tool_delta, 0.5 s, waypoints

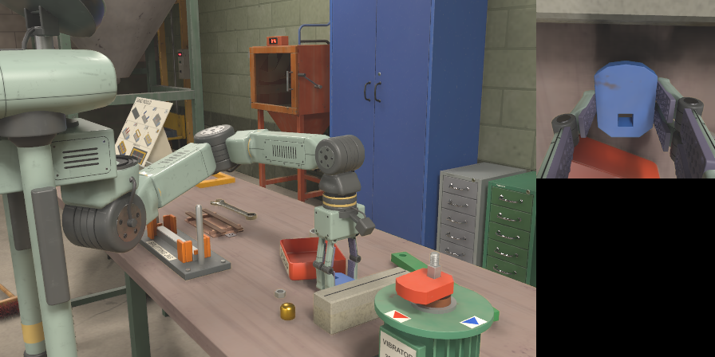R 128 438 993, 0 100 0, -84 0 -54, 53. Base. Camera 469, -1 23 97, 100 2 0

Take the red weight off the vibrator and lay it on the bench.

R499501512500500500518 B500500500
